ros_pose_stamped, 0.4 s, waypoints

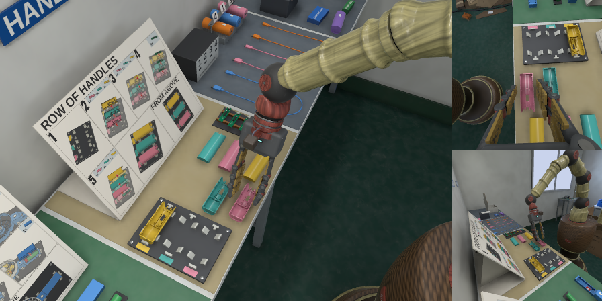R 581 -111 56, 12 42 -90, 96 -27 0, 46. Camera 536 403 864, 11 -61 -79, -98 -21 2
pose: {position: {x: 0.5805, y: -0.1114, z: 0.0561}, orientation: {x: -0.776, y: -0.590, z: -0.179, w: 0.134}}
gripper: {position: 0.0460}

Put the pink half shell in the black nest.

pose: {position: {x: 0.5809, y: -0.1114, z: 0.0298}, orientation: {x: -0.775, y: -0.589, z: -0.179, w: 0.139}}
